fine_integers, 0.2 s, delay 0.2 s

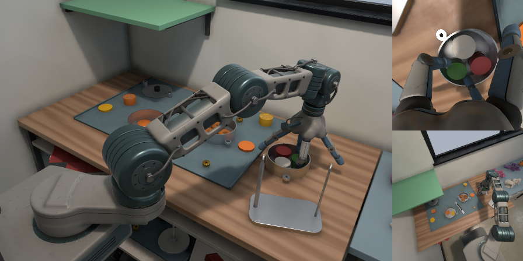R 634 -345 47, -1 4 -100, 94 33 0, 47, tips 0 -32 158, 116 0 145, 0 34 158, -119 0 143. Base. Camera -223 -524 667, 70 46 -55, 56 -83 2
63402,-34464,4692,-17989,-25352,-373,4716,0,-3211,15752,11591,0,14471,0,3404,15788,-11919,0,14252,0,0,0

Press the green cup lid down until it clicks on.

63409,-34465,4661,-18015,-25327,-371,5342,0,-3518,15758,12191,0,14071,0,3626,15786,-12219,0,13951,3,0,0
